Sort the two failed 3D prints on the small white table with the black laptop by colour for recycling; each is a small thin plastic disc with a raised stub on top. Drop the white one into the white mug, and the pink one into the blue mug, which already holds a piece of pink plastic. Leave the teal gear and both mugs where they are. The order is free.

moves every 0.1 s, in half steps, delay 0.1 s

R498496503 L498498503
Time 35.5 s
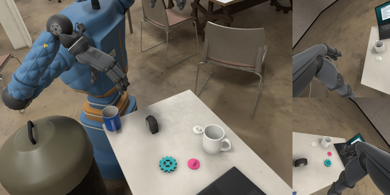C541 R456615403500600500594500465096t517487622i529606624m506607625r482607621e377618400 L511586481500600500406500535096t517513622i529394623m506393625r482393621e497563564

Rm500498500
Rm500481499r501490501
Rm500456486r504458495
Ri500499500m500445464r505437468
Rm500458457r504448448
Rm500481469r501477454
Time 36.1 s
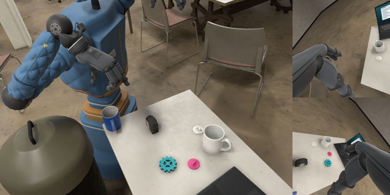C541 R456615403500600500594500465076t517487622i529605624m506554600r487551603e377618400 L511586481500600500406500535096t517513622i529394623m506393625r482393621e497563564

hold
Rm500499494r500500493
Ri500499501m500500495r500500497
R511506505500494500500t500506502i499489502
R528520509500486500500t500511502i498484502r500500499
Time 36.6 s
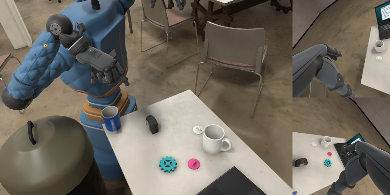C541 R457615403500600500594500466070t517487622i529604624m506544576r487540567e377618400 L511586481500600500406500535096t517513622i529394623m506393625r482393621e497563564

R546534514500482500500t500512501i499487500
R561544517498482499500t500511500i499491499
R571550519498482499500t500510500i499490500
R576554520500482500500t500512500i499488500
R576556520501480498500t500512500i499488500
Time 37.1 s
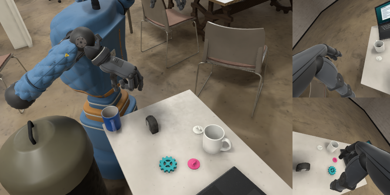C541 R473627406499600500598501482042t517504624i527583625m506544575r487540567e381616399 L511586481500600500406500535096t517513622i529394623m506393625r482393621e497563564

R577558521499480497500t500510500i499488500
R577556521499482497500t500509500i499488500
R579556520499482497500t500508500i500495500
R579556520499480497500t500508500i500495500e563472497 Le501502496
R577556521498480499500t500510500e566470499
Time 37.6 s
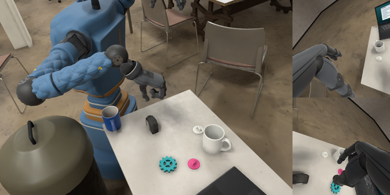C541 R495644411500600500600500501019t517520624i525567625m506544575r487540567e394611397 L511586481500600500406500535096t517513622i529394623m506393625r482393621e497563564

R577554521498482499500t500508498i499487497m500500499r500500499e574466504
R577558521501482498500t500501500i500499500m500500501r500500501e579470508
R577558518499482497500t500503499i500497499m500500501r500500501e586478512
R573562518499482497500t501515497i499489496m500500498r500500498e590484517
R570564518499480497500t500501500i500503500m500500499r500500499e592486524
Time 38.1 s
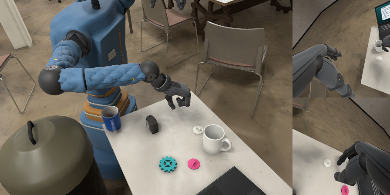C541 R516661416499600500598501519008t517528623i525561624m506544575r487540567e415603398 L511586481500600500406500535096t517513622i529394623m506393625r482393621e496562564

R568566517499480497500m500500501e596494526
R562568515498482499500i501510503m500500501r500500501e590518527
R555568515498482499500m500500501r500500501e581534526
R543560515499486497500e560538522
R529548510499494497500e545538516
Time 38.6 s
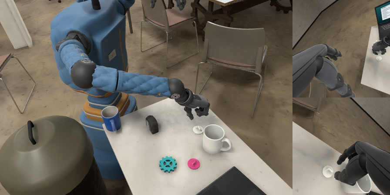C541 R533680420499600500593501536010t517528623i525565625m506544575r487540566e438605404 L511586481500600500406500535096t517513622i529394623m506393625r482393621e496563564

R515530506e531526511
R507510504
hold
R498494503
hold
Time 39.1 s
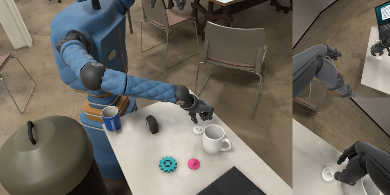C541 R537686420500600500593500537010t517528623i525565625m506544575r487540567e444609407 L511586481500600500406500535096t517513622i529394623m506393625r482393621e496562564

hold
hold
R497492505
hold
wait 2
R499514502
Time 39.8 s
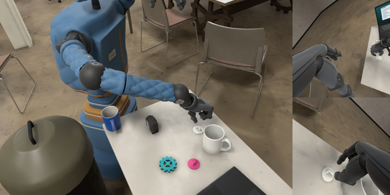C541 R537686421500600500593500537010t517528623i525565625m506544575r487540567e444609407 L511586481500600500406500535096t517513622i529394623m506393625r482393621e496562564

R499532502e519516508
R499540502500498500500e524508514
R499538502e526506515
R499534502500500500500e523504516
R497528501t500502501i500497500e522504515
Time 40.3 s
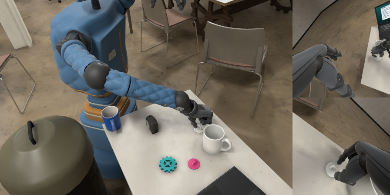C541 R537694420500600500592500538010t517528623i525565625m506544575r487540567e447610409 L511586481500600500406500535096t517513622i529394623m506393625r482393621e496562564

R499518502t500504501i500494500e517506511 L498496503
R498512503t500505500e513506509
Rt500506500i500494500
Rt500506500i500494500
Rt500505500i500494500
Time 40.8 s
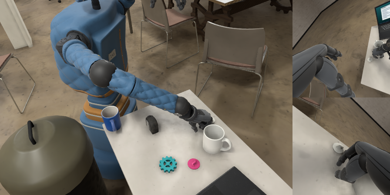C541 R537700420500600500593500538002t517532624i525559625m506544575r487540567e451610411 L511586481500600500406500535096t517513622i529394623m506393625r482393621e496562564

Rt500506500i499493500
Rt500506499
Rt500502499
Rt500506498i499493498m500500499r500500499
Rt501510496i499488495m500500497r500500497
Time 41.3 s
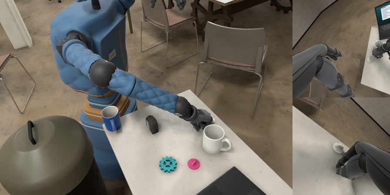C541 R537700420500600500593500538000t517539624i524552625m506544575r487540567e451610411 L511586481500600500406500535096t517513622i529394623m506393625r482393621e496562564

R498494503t502513495i499487494
R501474506t502507497i500494497r500500499
R506448509t501495500i500507500m500500501r500500501e496478502
R513422516500504500500t501487501i502515501m500500503r500500503e498470503
R520406521500510500500t500487501i501515501e498464506
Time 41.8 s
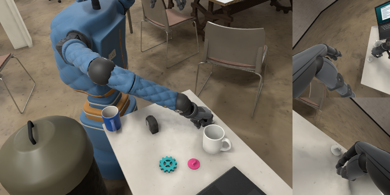C541 R537695421500600500593500538000t516540622i524551624m506544572r487540564e450607411 L511586481500600500406500535096t517513622i529394623m506393625r482393621e496562564

R530400527500514500500t500491501e503460514
R535400534500516500500e516456523
R539406539499516502500i500501500e521464529
R541414540497516501500i500499500e518488520
R534432535500516500500e517512507
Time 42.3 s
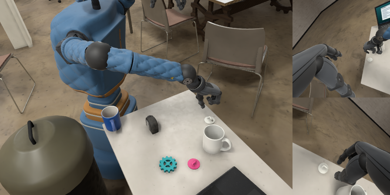C541 R546669428500600500597500526010t516527624i525565625m506544575r487540567e451594415 L511585481500600500406500535096t517513622i529394623m506393625r482393621e496562564

R525450524500516500500e515520503 Le502504497
R513470513500510500500e511518502
hold
R498496503
hold
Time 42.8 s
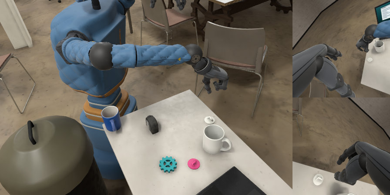C541 R552658433499600500599501515010t516527624i525564625m506544575r487540567e453597416 L511586481500600500406500535096t517513622i529394623m506393625r482393621e496563564

R498498503 L499498504
R499508502e506510502 L501508503e509516497
R499526502e508524498 L503524502e517534492
R501542503e512536493 L504542501e523550491
R502550501500502500500e513542492 L503550502e527556492
R499552502e511542491 L499550502499500502500e526554494
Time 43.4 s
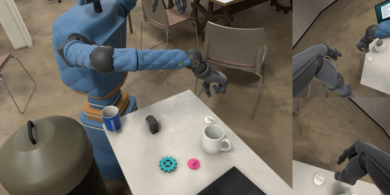C541 R553664433500600500599500516010t516527624i525564625m506544575r487540567e454601415 L512592481500600500406500535096t517513622i529394623m506393625r482393621e500569563

R496544502500500500500e511540491 L497546505e523550494
R496536502e508538491 L497538505500500500500e520548492
R498536503e510538492 L497538505e520548492
R498534503e508536491 L495536504e518546491
R497520505498500499500e506530492 L492522504e512540489
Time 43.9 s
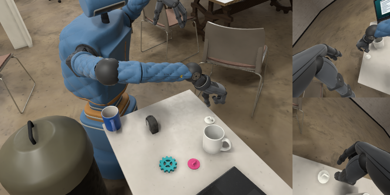C541 R553678433499600500599501515010t516527624i525564625m506544575r487540567e455611412 L512605481499600500406499535096t517513622i529394623m506393625r482393621e506582562

R495502504e502514497 L492506504499500497500e507524490
L494496505e502508497
hold
R498500503
L502502501
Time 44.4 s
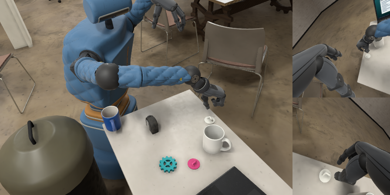C541 R552680433500600500599500515010t516527624i525564625m506544575r487540567e455613411 L511608481501600500406501534096t517513622i529394623m506393625r482393621e507587561

hold
R498514503500504500500
R498530503500510500500e509520497
R498542503500512500500e511528498
R498548503501514498500
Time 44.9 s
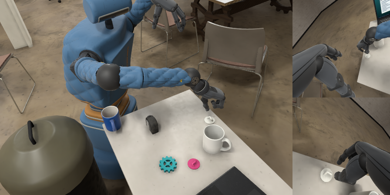C541 R552684433500600500599500511010t516527624i525564625m506544575r487540567e456615411 L511608481500600500406500535096t517513622i529394623m506393625r482393621e507587561

R498546503501512498500e518518505
R498544503500510500500e516532498
R497536501
R497528501t501503500i500497500
R498518503t500506500i499494500
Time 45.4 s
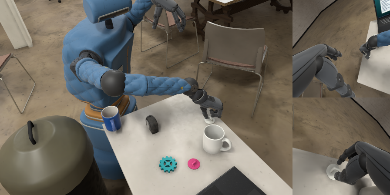C541 R552697433500600501600500502010t516527624i525564625m506544575r487540567e458620410 L511608481500600500406500534096t517513622i529394623m506393625r482393621e507587561

R498514503t500506500
R499506502t500505500i499494500
Rt500505500i499494500
Rt500506500i499493500
Rt500506499i499493499
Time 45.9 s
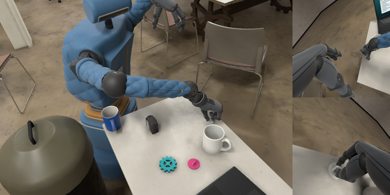C541 R552700434500600501600500502000t517534624i524557626m506544575r487540567e459622410 L511608481500600500406500535096t517513622i529394623m506393625r482393621e507587561

Rt501503499i500495498
Rt501509497i499490496m500500498r500500498
Rt502514495i499485493m500500497r500500497
R496502502t502517494i499483492
R496500502m500500497r500500497
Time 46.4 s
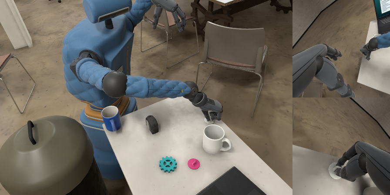C541 R552700434500600501600500502000t516537624i524553625m506544573r487540565e459622410 L511608481500600500406500535096t517513622i529394623m506393625r482393621e507587561

R497484501m500500497r500500497
R497464498498502499500m500500497r500500497
R497436491498508499500
R495418479499516502500t506515495m500500497r500500497
R493410461500518500500
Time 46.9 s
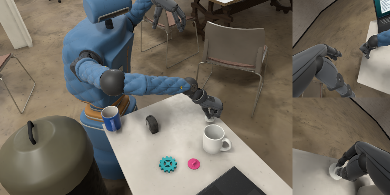C541 R552693432500600500600500499000t514538623i524552624m506544569r487540561e457618410 L511608481500600500406500535096t517513622i529394623m506393625r482393621e507587561

R489410444500518500500
R488418429499520502500m500500497r500501498
R488428422499520502500
R486456413500520500500
R486486411500518500500t506515495m500501498r500501499
